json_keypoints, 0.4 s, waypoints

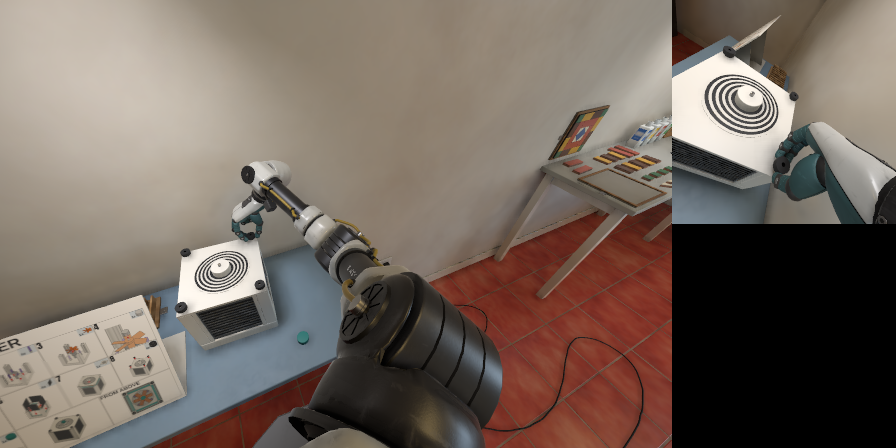R 519 -482 224, -1 0 -100, 79 61 -1, 18, tips 15 32 124, 24 65 125, 6 65 125, -10 40 58, -21 40 53. Base. Head -64 42. Camera 29 -81 795, 33 -66 -67, -90 -44 0
{"arm": {"points": [520.2, -481.9, 344.3, 504.0, -493.7, 224.4, 534.1, -470.4, 224.1], "thumb": [14.9, 32.1, 124.4], "index": [24.4, 64.8, 125.2], "middle": [6.3, 65.5, 125.2], "ring": [-9.6, 39.8, 58.3], "little": [-21.3, 40.2, 52.9]}, "base": [0.0, 0.0, 0.000], "head": [-1.115, 0.734]}

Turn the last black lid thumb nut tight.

{"arm": {"points": [519.7, -482.3, 344.6, 507.3, -481.3, 224.6, 530.9, -482.1, 224.5], "thumb": [16.5, 44.8, 120.1], "index": [22.3, 57.8, 123.1], "middle": [5.8, 58.5, 122.8], "ring": [-10.5, 41.5, 56.6], "little": [-21.2, 41.0, 51.6]}, "base": [0.0, -0.1, 0.000], "head": [-1.113, 0.733]}
